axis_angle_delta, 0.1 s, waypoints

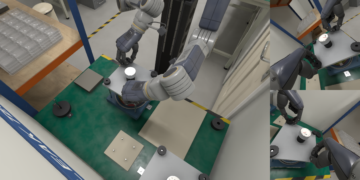R 376 -4 162, 8 -1 -100, 93 -36 7, 8, tips 21 35 123, 23 52 123, 7 63 125, -10 43 56, -22 42 50. L 518 127 160, 2 -7 -100, -15 99 -7, 8, tips 9 -35 122, 24 -66 126, 6 -52 123, -10 -43 56, -22 -42 51. Base. Camera 760 305 691, -44 -32 -84, -56 83 -2

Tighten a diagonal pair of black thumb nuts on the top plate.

right position: -0.5 -0.7 0.0; rotation: -0.57 0.46 -0.68 1.3; gripper: 0.0; thumb: -0.4 1.3 -0.4; index: 0.0 -0.2 -0.1; middle: -0.1 -1.2 -0.4; ring: 0.0 0.0 0.0; little: 0.0 0.0 0.0
left position: -0.9 -0.1 0.1; rotation: 0.14 0.32 -0.94 1.4; gripper: 0.0; thumb: 0.7 -1.2 -0.3; index: -0.2 2.1 -0.6; middle: 0.0 0.0 0.1; ring: 0.0 -0.1 0.0; little: 0.0 0.0 0.0
base: 0.0 0.0 0.0
